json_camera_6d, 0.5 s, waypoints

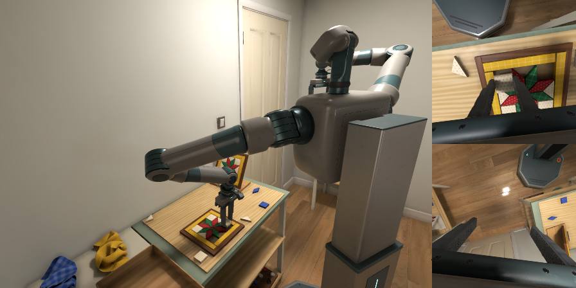R 644 -236 1306, 6 95 32, -92 18 -35, 128. L 55 387 1050, 0 93 37, -66 28 -69, 43. Base. Camera 763, -6 -95 -32
{"right": {"position": [0.644, -0.236, 1.306], "rotation": [0.392, 0.269, -0.880, -0.918, 0.178, -0.355], "gripper": 0.128}, "left": {"position": [0.055, 0.387, 1.050], "rotation": [0.748, 0.246, -0.616, -0.663, 0.279, -0.694], "gripper": 0.043}, "base": [0.000, 0.000, 0.000]}

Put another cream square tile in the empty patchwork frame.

{"right": {"position": [0.643, -0.237, 1.306], "rotation": [0.393, 0.270, -0.879, -0.918, 0.178, -0.355], "gripper": 0.128}, "left": {"position": [0.059, 0.393, 1.049], "rotation": [0.746, 0.245, -0.619, -0.666, 0.283, -0.691], "gripper": 0.033}, "base": [0.000, 0.000, 0.000]}
